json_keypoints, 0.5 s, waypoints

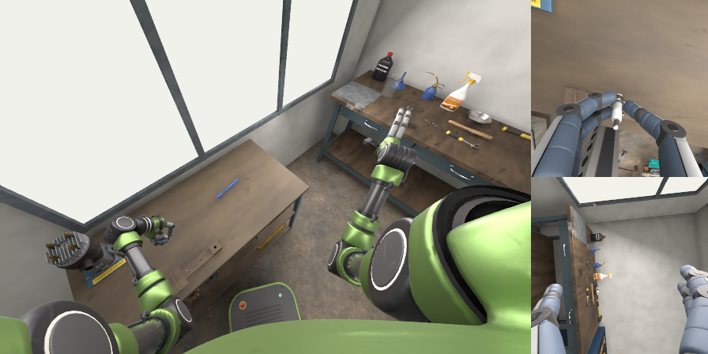R 548 -614 535, 77 -64 0, 0 0 100, 126, tips 0 -87 139, 12 86 140, -12 85 140. L 457 361 181, -3 0 -100, 63 -78 -2, 10, tips 0 14 144, 12 -13 146, -12 -13 146. Base. Camera 104 -16 1029, 56 -12 -82, -22 -98 0
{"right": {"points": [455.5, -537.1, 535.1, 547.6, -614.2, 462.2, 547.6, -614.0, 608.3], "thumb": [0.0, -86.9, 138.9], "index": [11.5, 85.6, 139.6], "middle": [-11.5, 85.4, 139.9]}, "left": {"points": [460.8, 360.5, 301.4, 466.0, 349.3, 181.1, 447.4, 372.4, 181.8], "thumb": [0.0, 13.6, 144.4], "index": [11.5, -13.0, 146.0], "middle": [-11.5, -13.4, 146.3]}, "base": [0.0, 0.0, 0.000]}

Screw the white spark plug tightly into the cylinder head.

{"right": {"points": [455.5, -536.6, 535.2, 547.6, -613.7, 462.7, 547.4, -613.4, 608.3], "thumb": [0.0, -86.8, 139.0], "index": [11.5, 86.6, 138.8], "middle": [-11.5, 85.5, 139.3]}, "left": {"points": [489.0, 522.5, 395.3, 492.3, 519.8, 274.9, 473.2, 525.5, 275.9], "thumb": [0.0, -3.1, 137.3], "index": [11.5, 0.2, 140.6], "middle": [-11.5, 2.3, 139.6]}, "base": [0.0, 0.1, 0.000]}
